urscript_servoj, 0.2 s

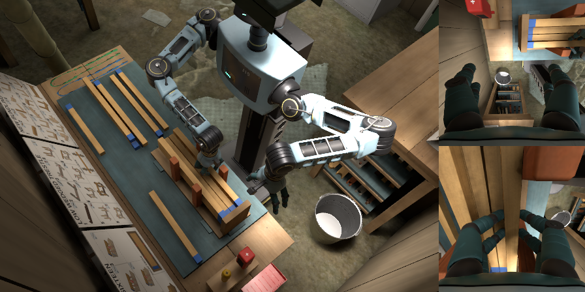R joints 83 -6 -98 87 83 -82 -86, 348 124 151, 0 0 -100, -100 0 0, 19, tips 19 -17 131, 19 18 131, -19 17 131, -19 -18 131. L joints 27 115 -10 123 -62 93 -67, 332 382 372, 0 0 -100, -5 -100 0, 112, tips 19 66 131, 19 -66 131, -19 -66 131, -19 66 131. Torso joints 804. Base. Camera 764 591 1414, -35 -35 -87, -77 64 5
servoj([1.4505, -0.1038, -1.7118, 1.5139, 1.4570, -1.4355, -1.5049]) # right
rq_move(212) # right
set_thumb([0.019, -0.017, 0.131]) # right
set_index([0.019, 0.018, 0.131]) # right
set_middle([-0.019, 0.017, 0.131]) # right
set_ring([-0.019, -0.018, 0.131]) # right
servoj([0.4734, 2.0011, -0.1747, 2.1446, -1.0739, 1.6270, -1.1759]) # left
rq_move(0) # left
set_thumb([0.019, 0.066, 0.131]) # left
set_index([0.019, -0.066, 0.131]) # left
set_middle([-0.019, -0.066, 0.131]) # left
set_ring([-0.019, 0.066, 0.131]) # left
set_torso([0.804])
set_base([0.000, 0.000, 0.0000])

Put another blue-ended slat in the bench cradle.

servoj([1.4504, -0.1061, -1.7118, 1.5167, 1.4560, -1.4362, -1.5008]) # right
rq_move(246) # right
set_thumb([0.019, -0.012, 0.130]) # right
set_index([0.019, 0.010, 0.128]) # right
set_middle([-0.019, 0.009, 0.128]) # right
set_ring([-0.019, -0.010, 0.128]) # right
servoj([0.4782, 2.0020, -0.1790, 2.1459, -1.0733, 1.6269, -1.1768]) # left
